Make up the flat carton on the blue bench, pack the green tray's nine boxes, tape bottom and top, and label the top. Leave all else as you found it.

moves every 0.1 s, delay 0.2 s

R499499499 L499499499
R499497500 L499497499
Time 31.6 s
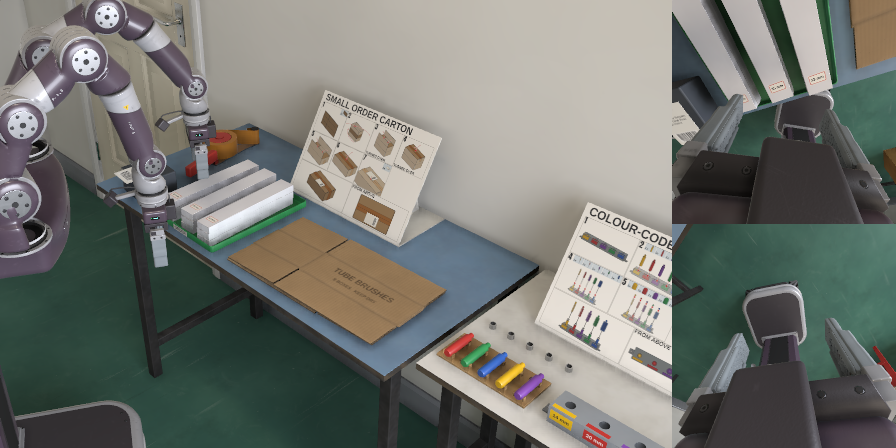C533 R406770647500600500525500403094e383648633 L418766736500600500526500403094e374657721

R499492500e500493500 L499492500e501493500
R499485499e501486501 L499485500e501486501
R500478499e501479500 L499478499e500480500
R499474499e498477498 L499473499e498477499
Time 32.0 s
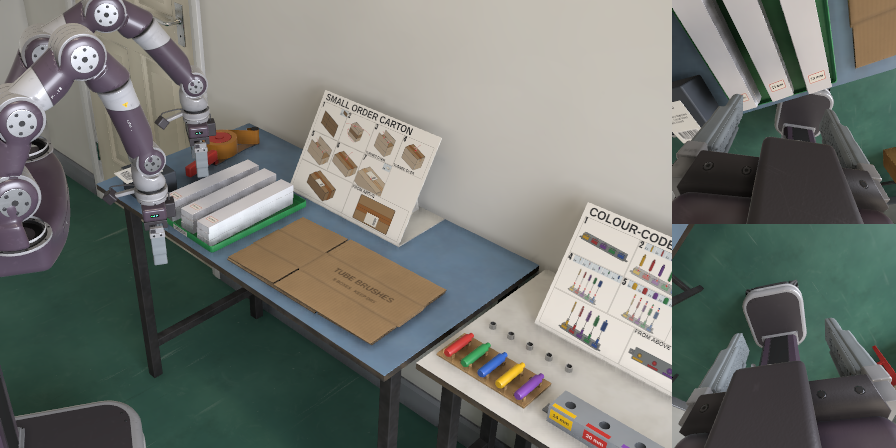C533 R406767647500600500525500403094e382647633 L418764737500600500526500403094e374656721

R499474499e497477498 L499474499e499477499
R499477499e500479500 L499477500e500479500
R499480500e502480501 L500479500e501480500
R499479500e501480501 L500478500e500479500
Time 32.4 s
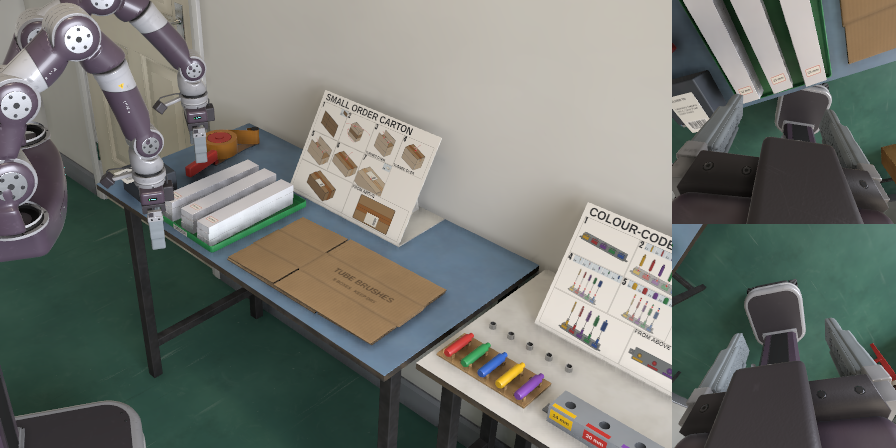C533 R406756647500600501525500403094e381635632 L417752736500600500526500403094e373644720

R499479500e501480500 L499479499e501480500
R499479499e501480500 L499479499e501480500
R499479499e500480500 L499478499e500479500
R499479499e501480500 L499478499e500480500
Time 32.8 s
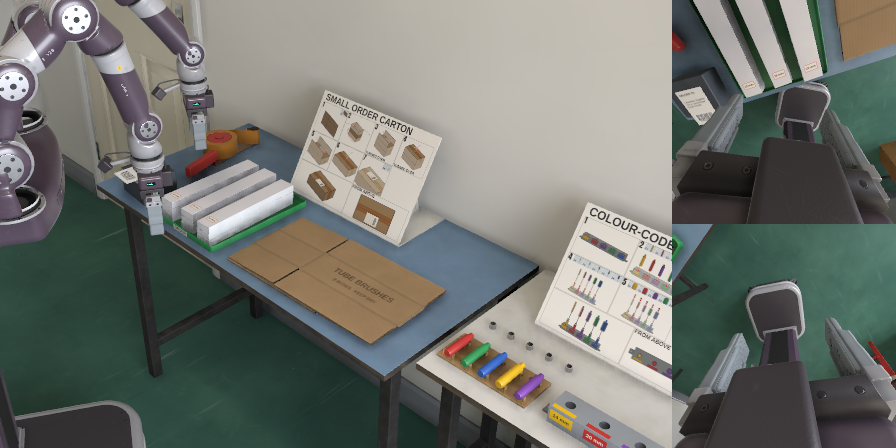C533 R406748647500600500525500403094e381628632 L418744736500600500526500403094e373637720

R499481500e502481501 L499481499e501481500
R499485500e504484503 L499485500e503483501
R499491499e505490503 L499491500e503489501
Re502497501
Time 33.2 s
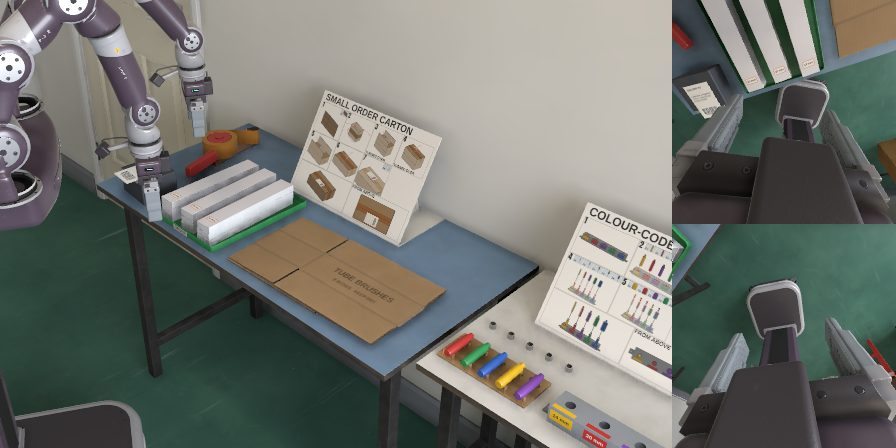C533 R406740647500600501525500403094e382619632 L418736736500600500526500403094e373629720

hold
hold
hold
R502502499 L499501500500502500461
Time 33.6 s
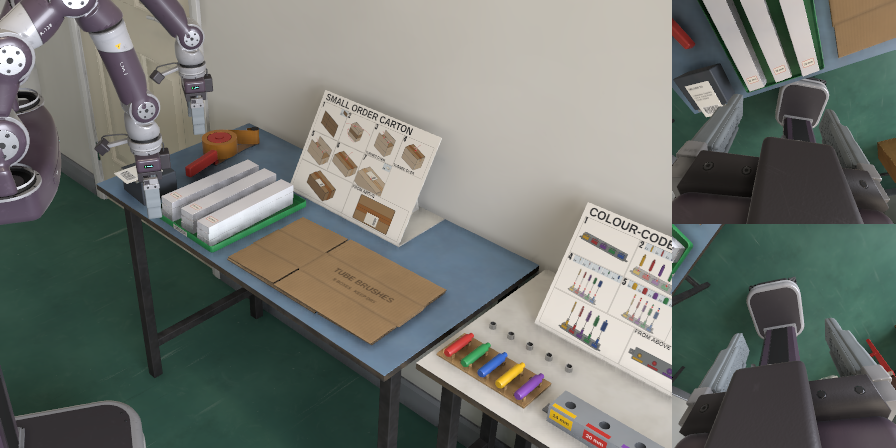C533 R406739647500600500525500403094e383617633 L418735737500600500526500403094e374626721

R515516498502500500500 L501514505500514500500
R530531496503500501500 L503529511500528500500
R538538494504500501500 L505536515500534500500
R539539494504500501500 L505536515500535500500
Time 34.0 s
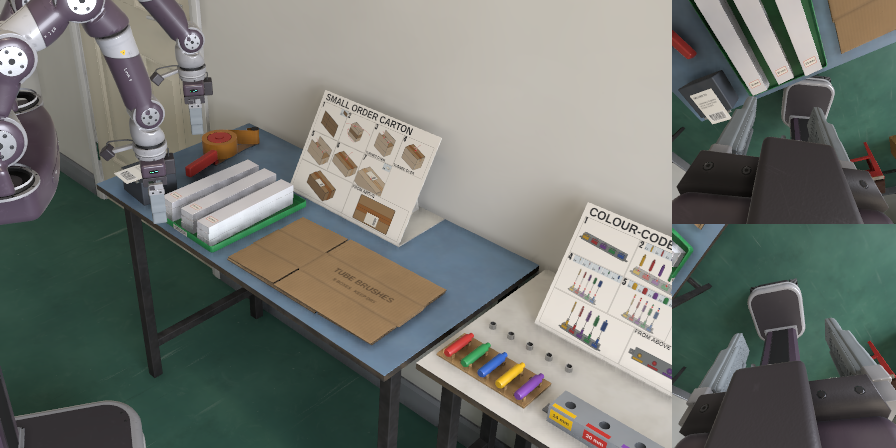C533 R410743647500600502525502403094e386620633 L418739738500600500512500401055e375628722

R538539493504500500500 L503536514500535499500
R536537493504500500500 L503535514501535499500
R536538493504500500500 L502535515501536499500
R538538494504500500500 L504535515500535499500
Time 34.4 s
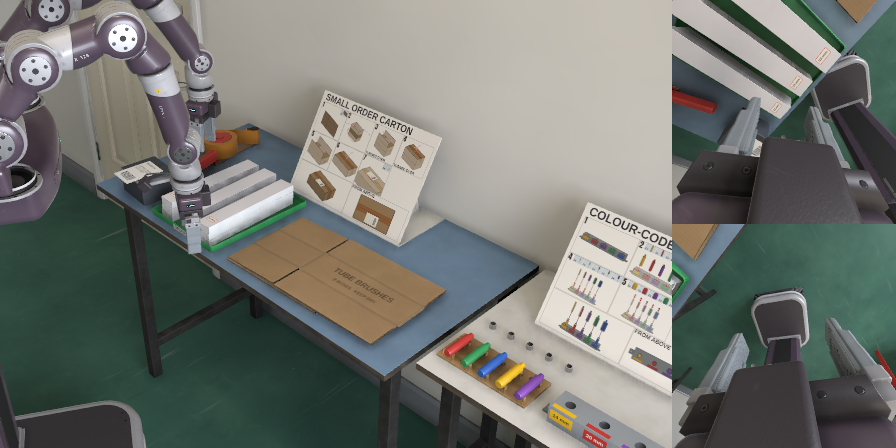C533 R427760644497600508525508404094e403636631 L421755745500600499461499408055e382640728

R539539494504500500500 L504536515500535499500
R539539494503500499500 L504536515501535499500
R538539494503500499500 L504536514501535499500
R535536494504500500500 L503533513501532499500
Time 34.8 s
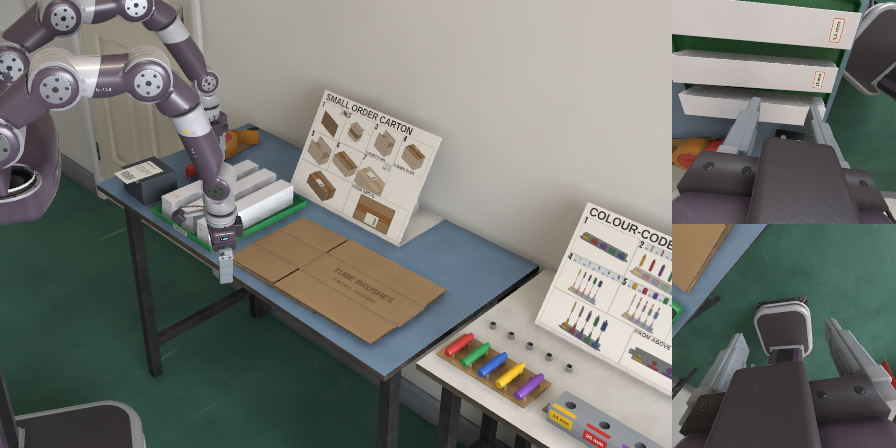C533 R446779641495599513525514404094e417661626 L423773752500600499416499446055e387659735

R522522495 L501520509501520499500
L500506503501508499500
hold
L498498500500500500500
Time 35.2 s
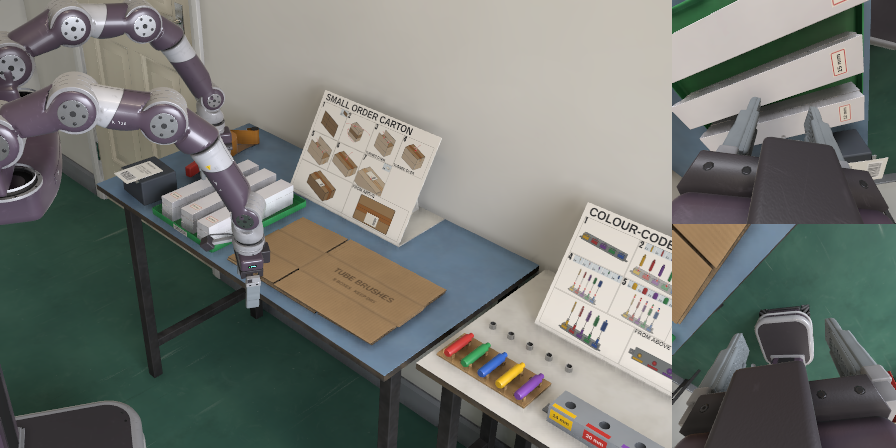C533 R456790640494598517525518405094e420675623 L424783756500600500403500474055e388668737

R500499500500500499500 L499499500
hold
hold
hold
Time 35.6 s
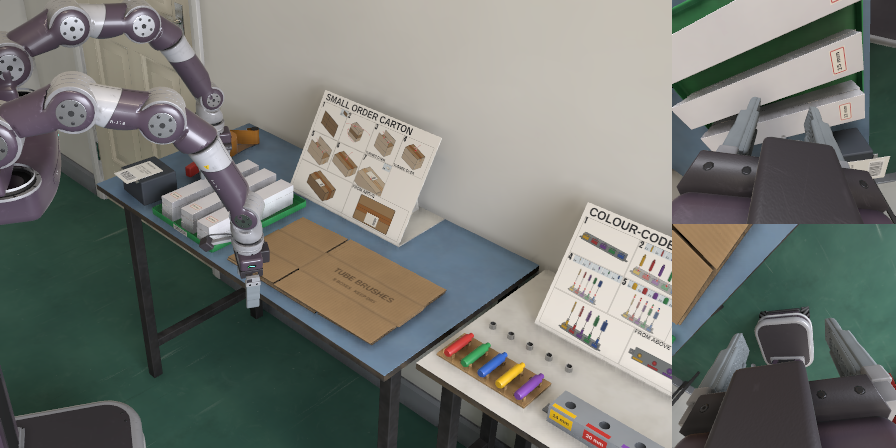C533 R455789640496598517525517405094e420675623 L424782756500600500403500474055e388668737

R498498499 L498498499
L498497499
R499498499
hold
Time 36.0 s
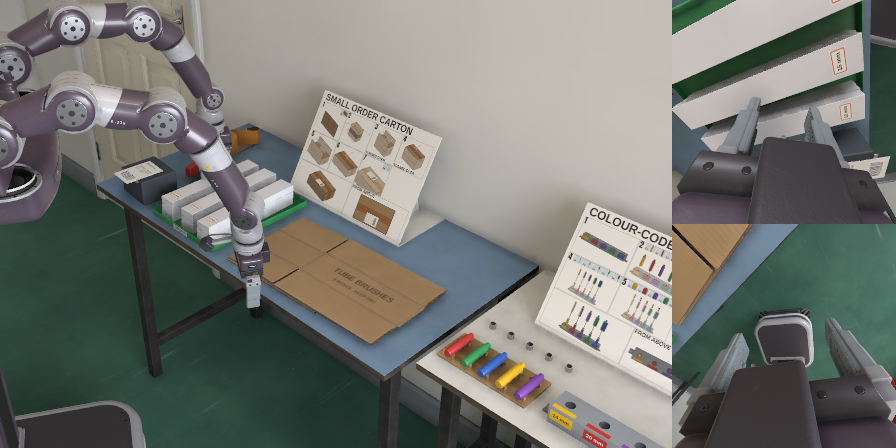C533 R455789640496598517525517405094e420675623 L424782756500600500403500474055e388668737

hold
hold
B501498501
B503493505
B507485511
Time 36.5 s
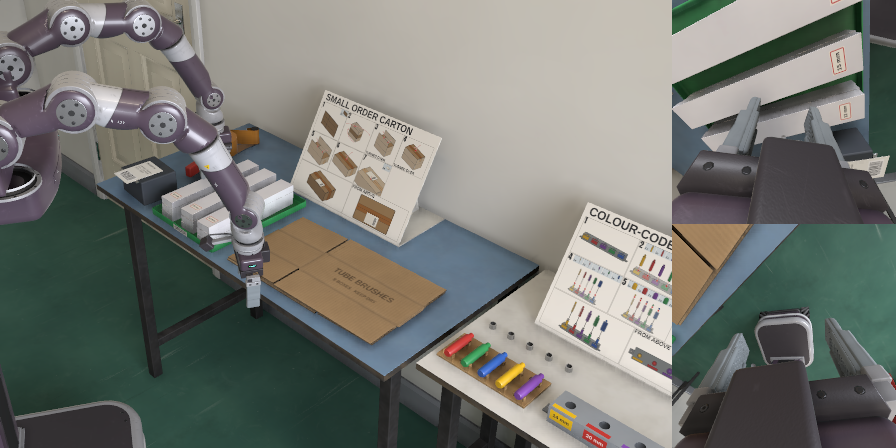C533 R455789640496598517525517405094e420674623 L424782756500600500403500474055e388668737

B511477516
B515470521
B519463526
B522457531
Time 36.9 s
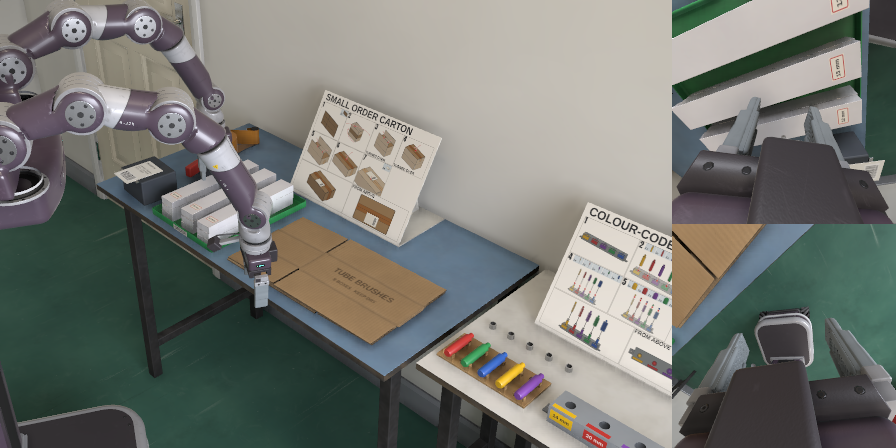C533 R462789638495599516530517406094e428675620 L426782753500600500405500470055e391668732

B525452534
B527447537
B529443541
B531440543
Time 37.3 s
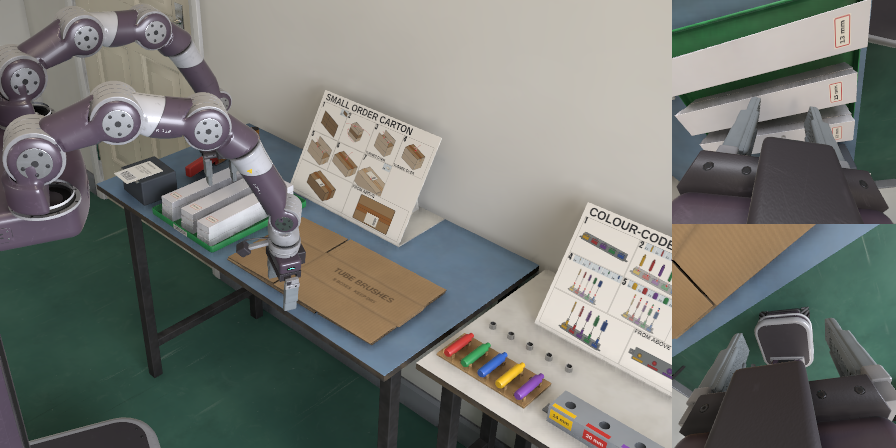C533 R476789636494598516538517409094e441675616 L430782748500600500408500462055e396668725

B533438544
B534436545
B533437545
B532439544
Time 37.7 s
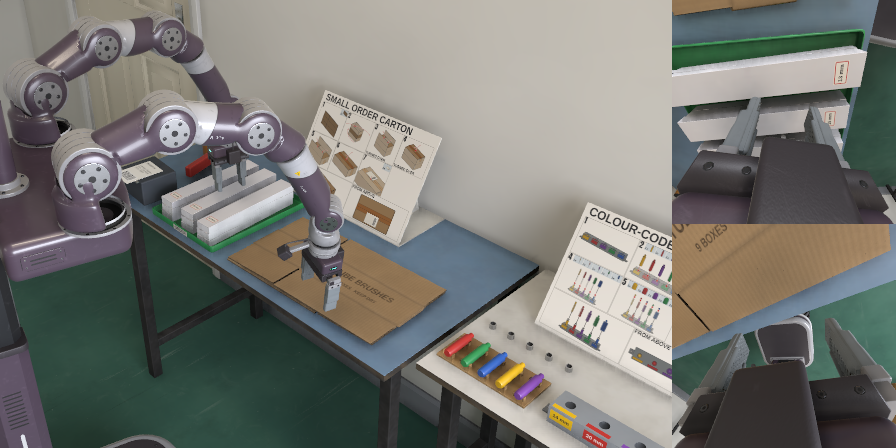C533 R500789636491598515551517416094e471675610 L438782739500600500414500448055e409668711

B531440543
B530442541
B527448538
R499499500 B524453534
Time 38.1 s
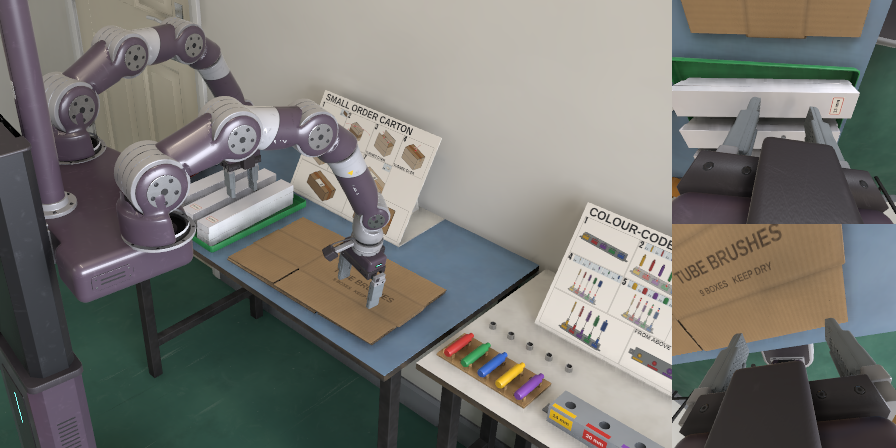C533 R519789638490598514560517422094e490674609 L445782733500600500421500439055e418668703

B522457531
B519463526
B515470521
B511477516
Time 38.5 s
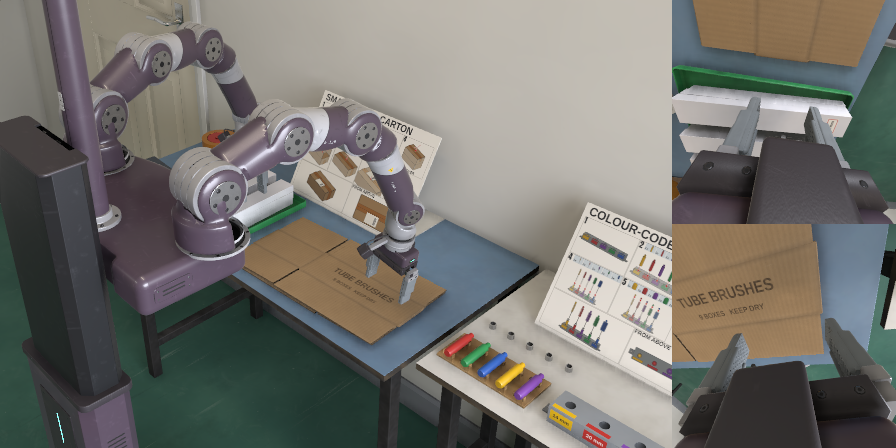C533 R535789642488598513567518428094e509674610 L452782729500600500427500431055e428668696

B507485510
B503493505
hold
hold
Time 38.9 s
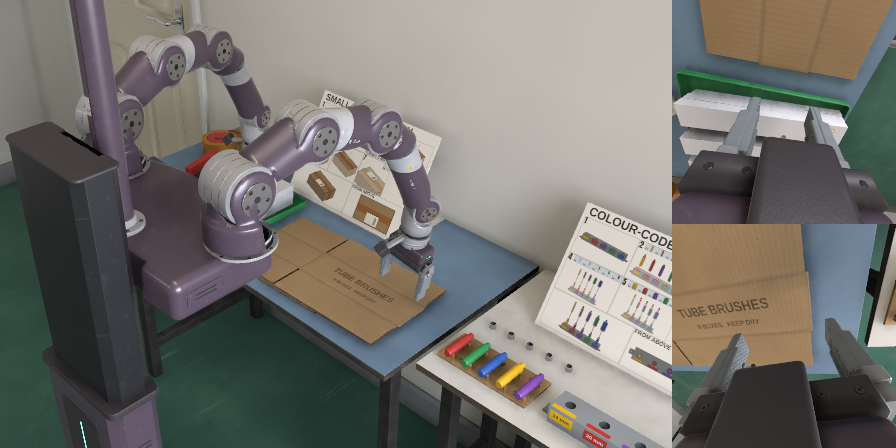C533 R542789643487598512570518431094e519674611 L455782727500600500430500428055e433668693

hold
hold
hold
hold
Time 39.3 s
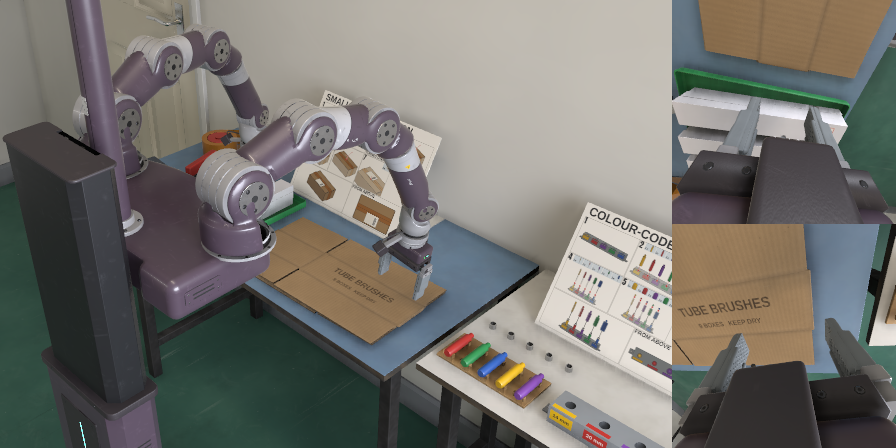C533 R541789644488599512570517431094e519674611 L454782727500600500430500428055e433668693

hold
L499499499
hold
L499500499
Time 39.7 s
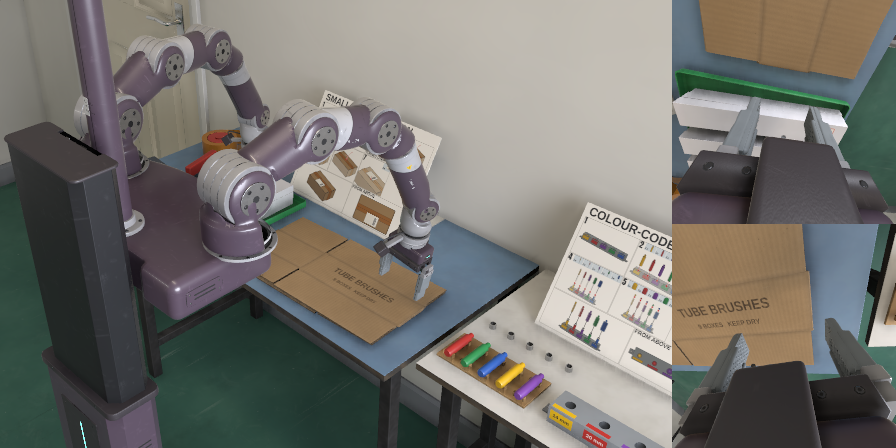C533 R541789644488598512570517431094e519674611 L454782727500600500430500428055e433668693

R498500499 L499515500
R496500499 L498533501
R496499499 L497529500
R498499499 L498512500
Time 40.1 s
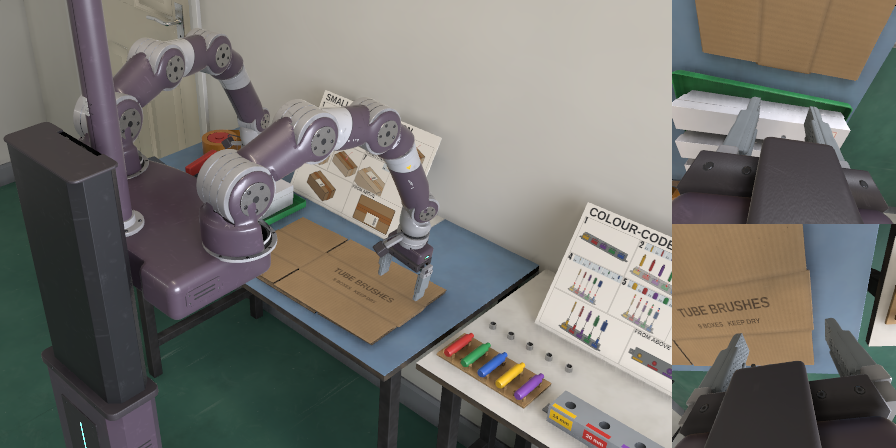C533 R540789643488598512570517431094e519674611 L454787728500600500430499428055e433670693

hold
hold
hold
hold
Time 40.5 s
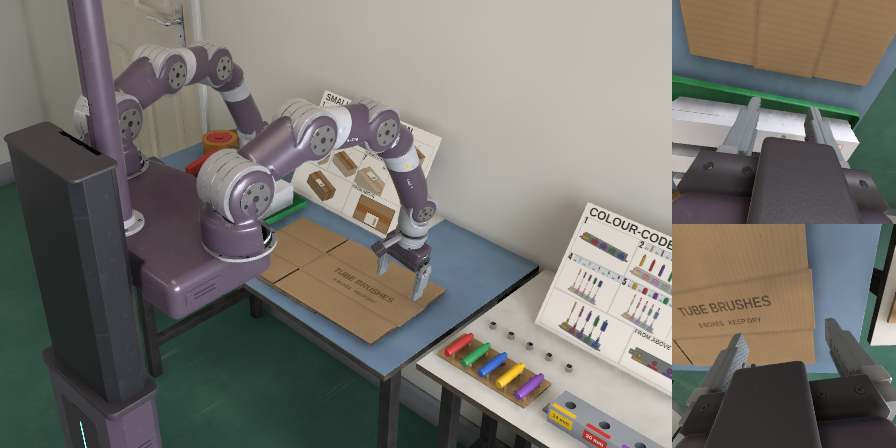C533 R540789643488598512570517431094e519674611 L454792728500600500430500428055e433678694

R499517500500501500500 L501513500
R500533501 L502527501
R500535501 L502532500
R500527501 L502528500
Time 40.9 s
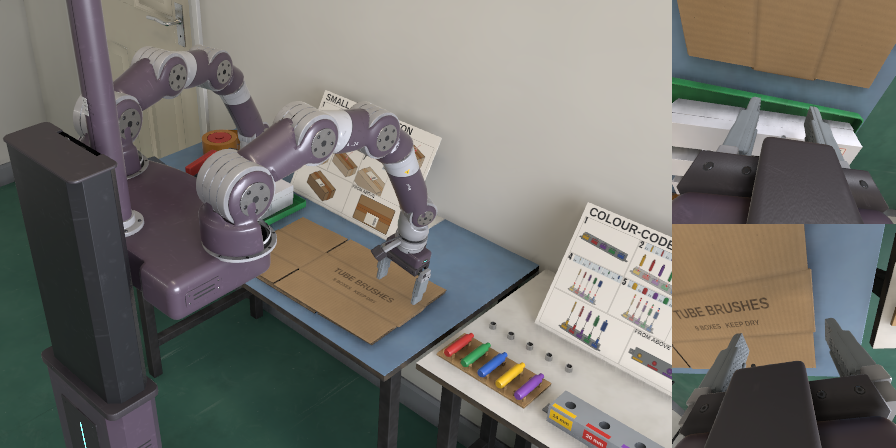C533 R540794643487598512570517431094e519677612 L454796728500600500430500428055e433680694

R498520500 L501523499
R497514500 L500520498
R498510500 L500515498
R499509500 L500511498
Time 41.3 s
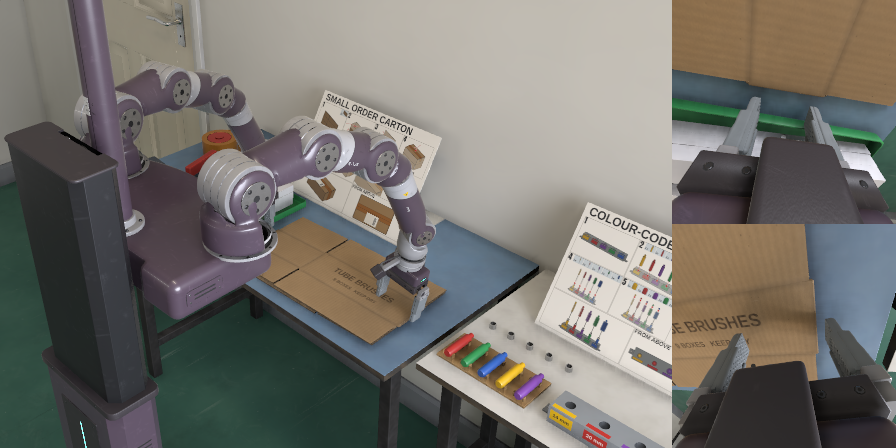C533 R540806644487598512570517431094e519690612 L455808729500600499430499428055e433694693

R499505500
hold
hold
R498499502 L501500497
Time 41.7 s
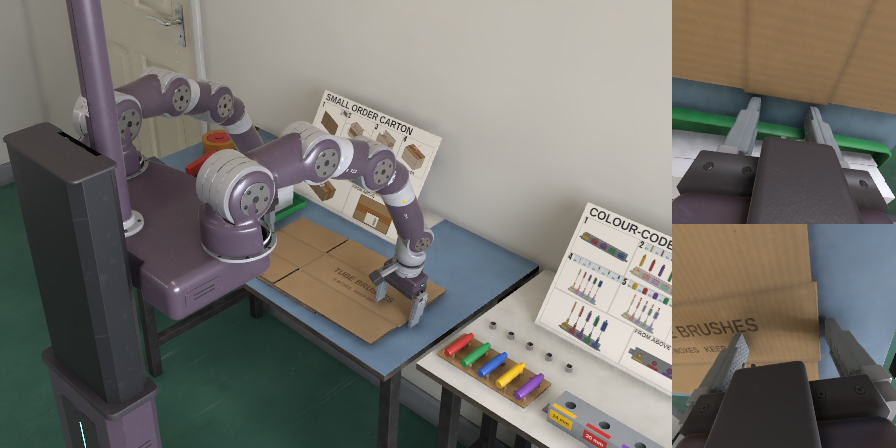C533 R539809644488598512570517431094e518694612 L455811728500600500430500428054e433699692

R496497504 L503499495
R495496504 L505498494
R496494503 L504498494
R496491502 L502498495
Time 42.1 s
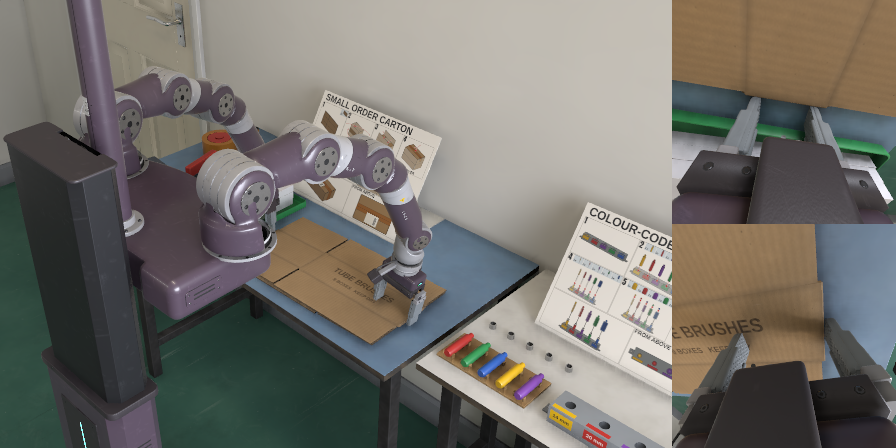C533 R538808646488598512570517431094e517694613 L457811727500600500430500428055e434698692

R495489503 L502499495
R494488504 L503499495
R494489504 L503499494
R494493504
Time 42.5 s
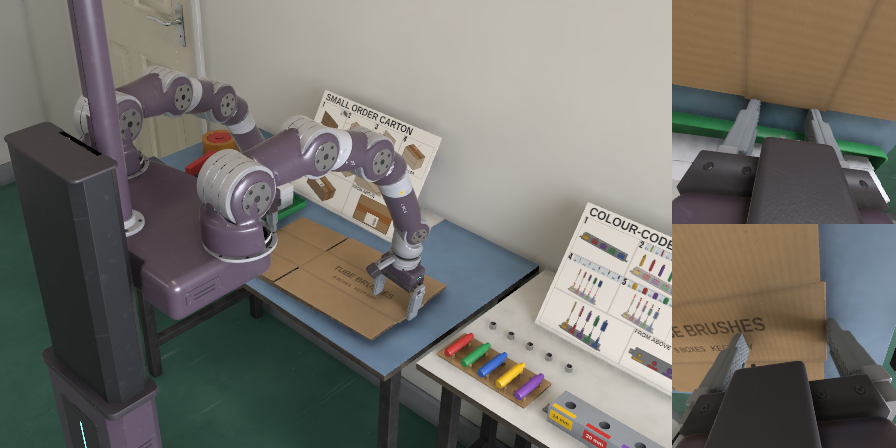C533 R538805646489599511570516430094e517690613 L457811727499600501430500428055e434698691

hold
hold
hold
R494493503 L502499495
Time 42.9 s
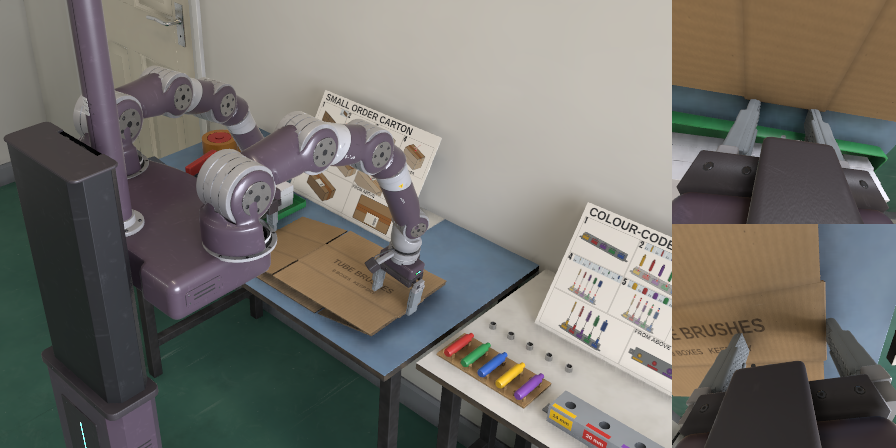C533 R538802647490599511570515430094e517687614 L457811727499600501430500428055e435698691

R494485504 L501499496
R492479506 L500499496
R491475507 L500499497
R488471510 L500498497
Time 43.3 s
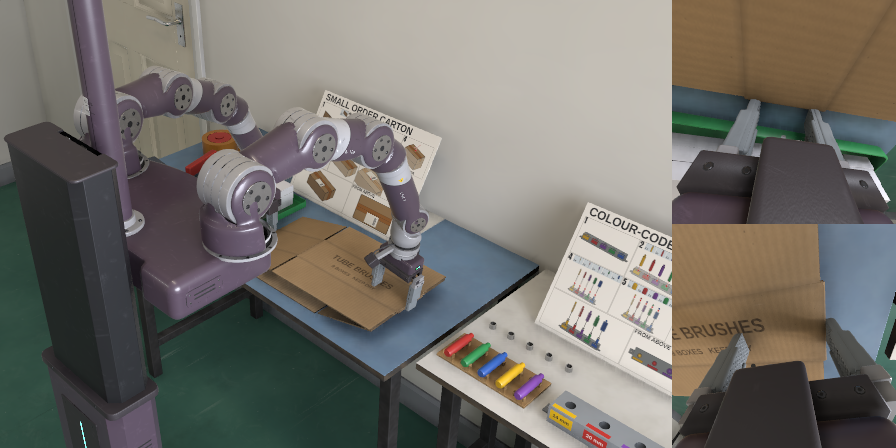C533 R537797647489599511570515430094e516681615 L457811727499600501431500428055e434698691

R487469512 L501498496
R486467513 L505497493
R487467511 L510496489498500498500
R492470506 L517496482495501495500
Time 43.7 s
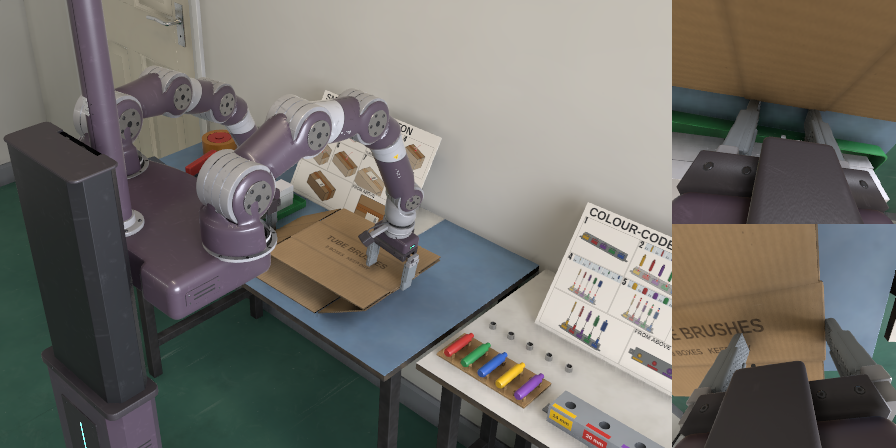C533 R533786651489599511570515430094e514672616 L457811727499600501431500428055e434698691

R497473501 L522496477492501491500
R501477498499501500500 L526496473489500488500
R502481497497501498500 L527495473488500487500
R499485500496500496500 L526496474487500487500
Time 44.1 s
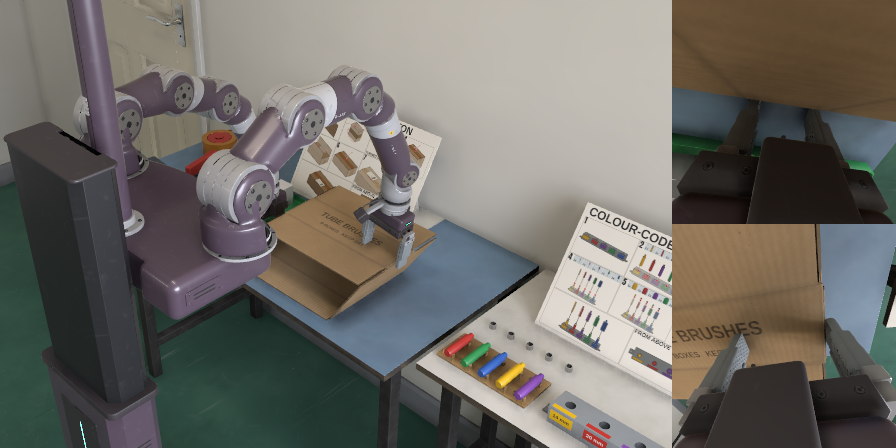C533 R531773653489599512570516430094e511661616 L464810719507599493430500428055e436697690

R495490503495500495500 L522496478487500486500
R491494508495500495500 L515497484489500487500
R488498510495500496500 L509498491491500490500
R491500506 L504498495494500494500
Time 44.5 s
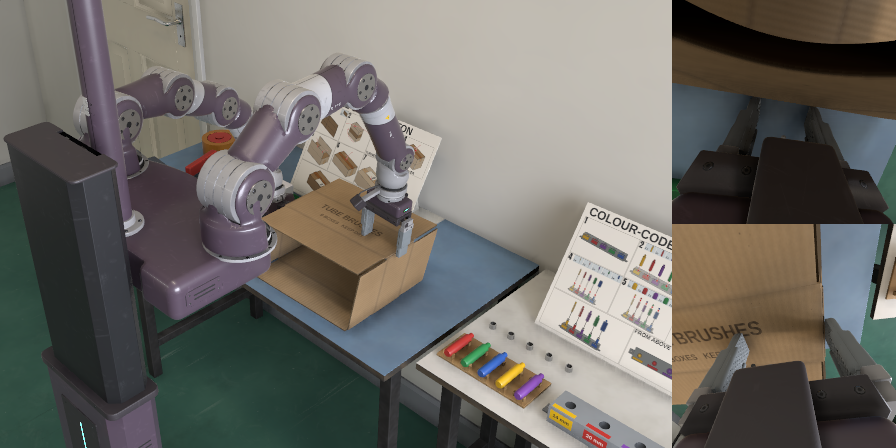C533 R530767654494600506570508429094e508655617 L474809710525594475430500428055e436699689

R496502501498500498500 L502499497
hold
hold
hold
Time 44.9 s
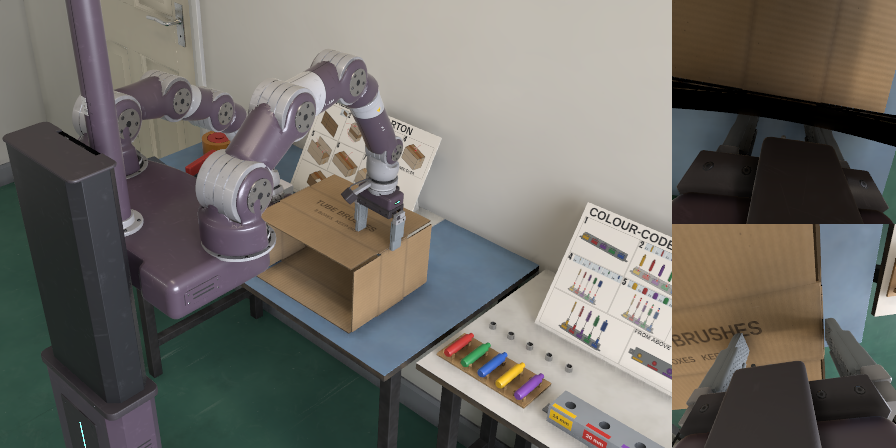C533 R527767657497600504571504429094e504654620 L476809708532590469430500428055e434703690

hold
L496498502500500499505
L491495507499500499500
L488486511
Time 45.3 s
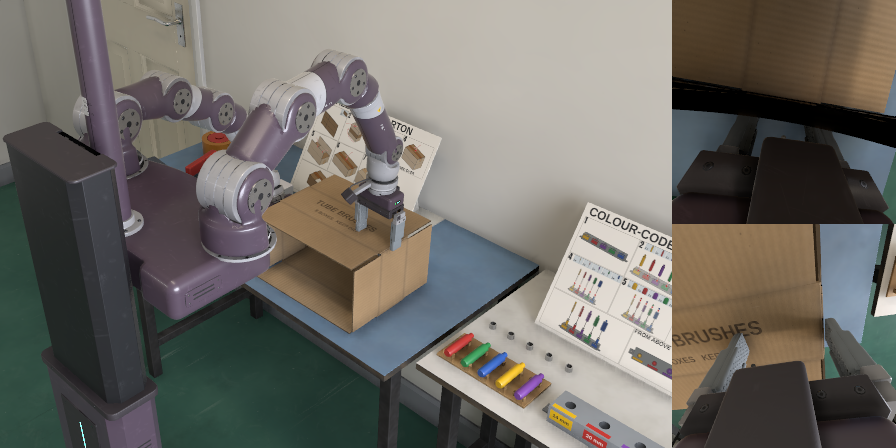C533 R528767657497600504571505429094e504654620 L475809709532589469430500428060e433703690

L484479510501499502500
L469477502508493514500
L454479491515486527500
L449476486517483528500
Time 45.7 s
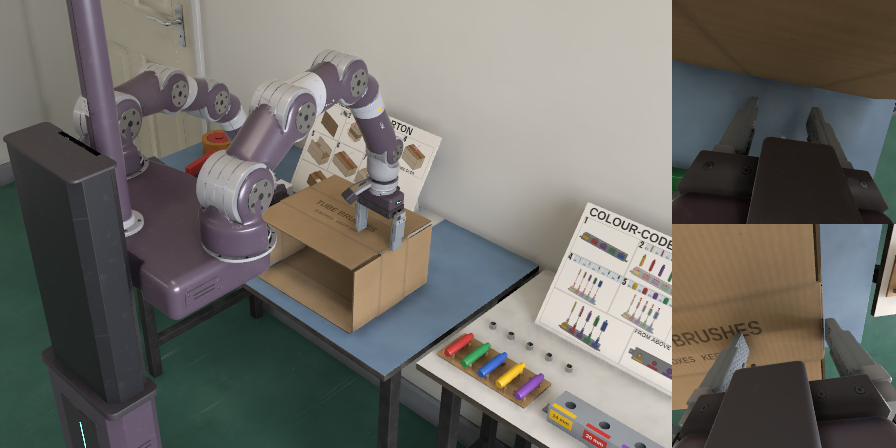C533 R528767657497600504571504429094e504654620 L470803713530591471432499427060e431698693

L452475486515482519500
L458476488512482511500
L471477489511483503500
L485479491510485496500
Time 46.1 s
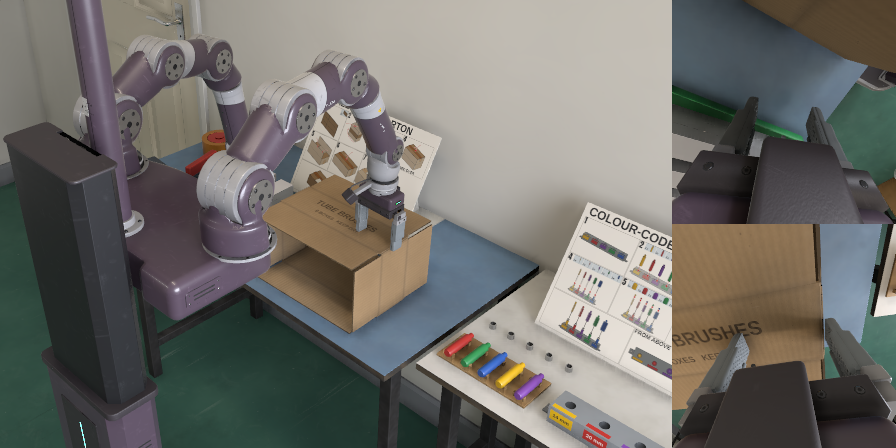C533 R528767657497600504571505429094e504654620 L449793708504600497454499411060e434673691

Re500503503 L491481491510487493500e489481485
L493479489512485489500e486482480
L498474481514481482500
L503473472513480476500
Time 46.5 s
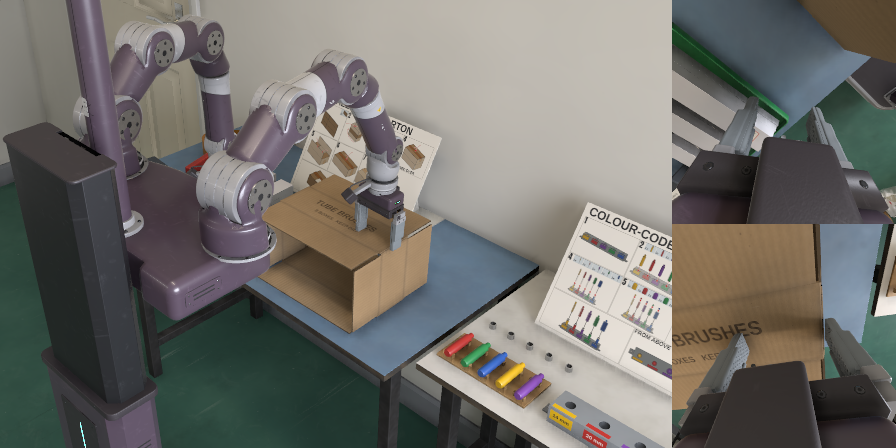C533 R528767657497600504571505429094e504654620 L441783703511598517479519404060e429659685

L505478466511480471500
L507488468509481469500
L507499472509481470500
L506509477510481470500
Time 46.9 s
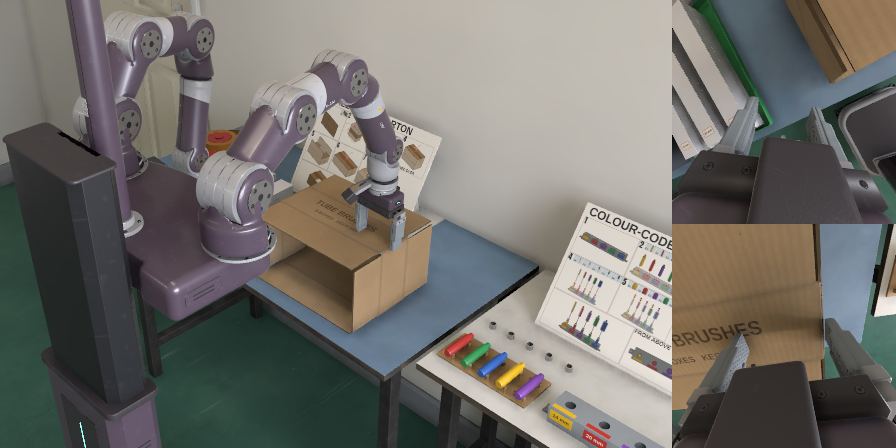C533 R528767657497600504571505429094e505654621 L443775693536586538514535407060e427656679

L506515484510482470500
L507518489509484469500
L508519491509486468500
L512520490507490466500
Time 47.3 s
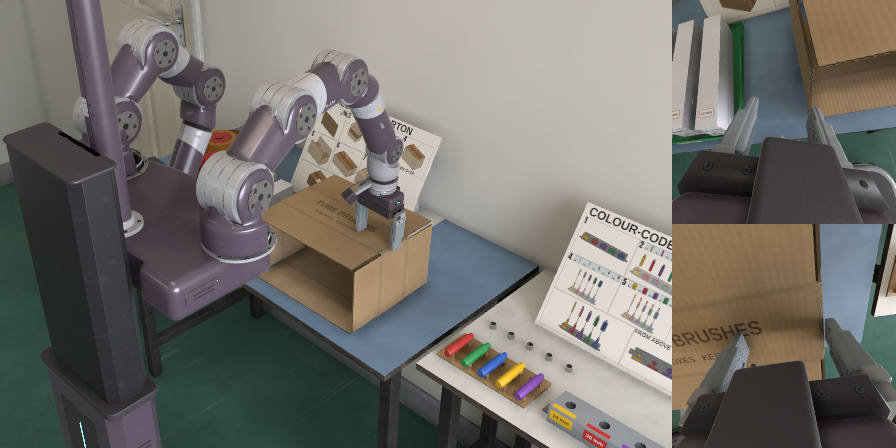C533 R528767657497600504571505429094e505654621 L446780684556554562558528423060e433687668

L516521486505495465500
L513517486503499472500
L505508492502501487500
hold
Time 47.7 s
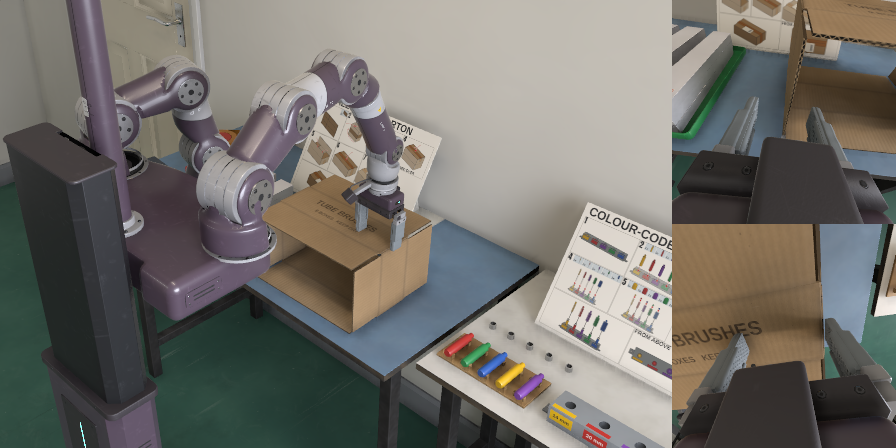C533 R528767657497600504571505429094e505654621 L452788680567522571572504431060e435709653

L499500500500500500500
hold
hold
L507503508
